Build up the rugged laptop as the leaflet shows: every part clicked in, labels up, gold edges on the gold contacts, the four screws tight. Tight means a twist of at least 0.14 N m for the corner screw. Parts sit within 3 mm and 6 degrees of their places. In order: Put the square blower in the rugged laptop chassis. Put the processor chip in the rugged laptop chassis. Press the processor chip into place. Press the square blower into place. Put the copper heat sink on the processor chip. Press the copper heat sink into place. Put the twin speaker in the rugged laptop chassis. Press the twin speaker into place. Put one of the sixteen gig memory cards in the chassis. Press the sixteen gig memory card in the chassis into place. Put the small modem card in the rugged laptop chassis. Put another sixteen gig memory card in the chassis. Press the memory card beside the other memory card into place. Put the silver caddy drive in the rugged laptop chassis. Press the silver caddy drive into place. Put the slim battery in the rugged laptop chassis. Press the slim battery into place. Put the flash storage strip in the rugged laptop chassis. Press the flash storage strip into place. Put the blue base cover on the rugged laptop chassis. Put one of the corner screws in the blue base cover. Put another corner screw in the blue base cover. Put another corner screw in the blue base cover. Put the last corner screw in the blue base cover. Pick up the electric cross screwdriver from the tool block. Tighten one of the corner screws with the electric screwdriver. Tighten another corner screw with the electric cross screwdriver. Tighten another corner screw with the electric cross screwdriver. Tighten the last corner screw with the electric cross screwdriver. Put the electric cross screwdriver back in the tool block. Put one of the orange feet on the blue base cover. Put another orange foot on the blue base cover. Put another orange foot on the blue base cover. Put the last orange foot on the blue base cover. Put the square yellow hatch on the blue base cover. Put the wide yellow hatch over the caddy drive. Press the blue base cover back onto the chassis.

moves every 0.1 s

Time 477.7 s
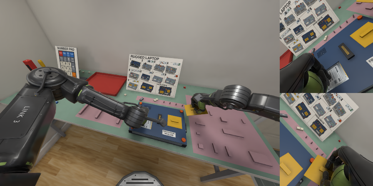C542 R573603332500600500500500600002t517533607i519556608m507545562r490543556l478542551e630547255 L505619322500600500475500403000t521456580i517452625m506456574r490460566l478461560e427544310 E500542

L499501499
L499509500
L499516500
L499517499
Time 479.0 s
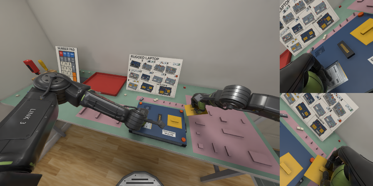C542 R573603332500600500500500600002t517533607i519556608m507545562r490543556l478542551e630547256 L505624324501600502475503403000t521456580i518458622m506456574r490460566l478461560e427550311 E500542

L499500500499500500500i498490503
L499498497498501501500
L500496497498501502500i498489503
L507486497i499496501
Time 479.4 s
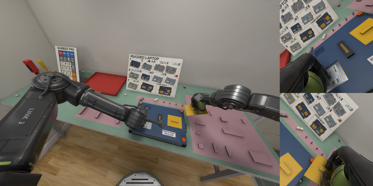C542 R573603332500600500500500600002t517533607i519556608m507545562r490543556l478542551e630547255 L505623323500600500474500403000t521456580i517451625m506456574r490460566l478461559e427549310 E500542

Ri502493496 L517478502i500499500
L529482506500500501500i500502500e528490504
L539491508499500501500e540495504
L545496509e543501503
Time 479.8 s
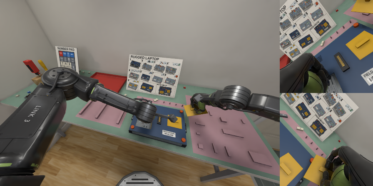C542 R573603332500600500500500600002t517533607i520556608m507545562r490543556l478542551e630547255 L517617325499600498474498403000t521456580i517452625m506456574r490460566l478461559e438545312 E500542

L542497508499500500500e539505501
L525496504i500501500e524502500
L507498500
Li500501500
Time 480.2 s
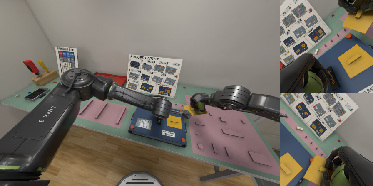C542 R573604332500600500500500600002t517533607i520556608m507545562r490543556l478542551e629547255 L528617328498600497474497403000t521456580i517452625m506456574r490460566l478461559e448546312 E500542

L498500499
L499501499
L499506499502500499500
L499511499503500498500
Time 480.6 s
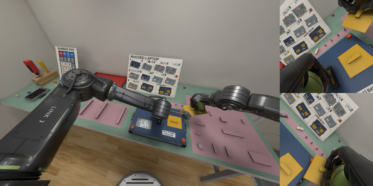C542 R573604332500600500499500600002t517533607i520556608m507545562r490543556l478542551e630547255 L529618328499600498474498403000t521456580i517452624m506456574r490460566l478461559e448547312 E500542

L499513499
L499513499
L499516497
L499517496
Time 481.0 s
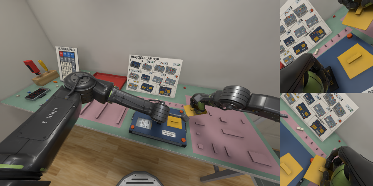C542 R573603332500600500500500600002t517533607i520556608m507545562r490543556l478542551e630547256 L529621329502600502475502403000t521456580i518456623m506456574r490460566l478461560e449550313 E500542

L498518496
Li499495502
hold
Li499493503
Li499492503
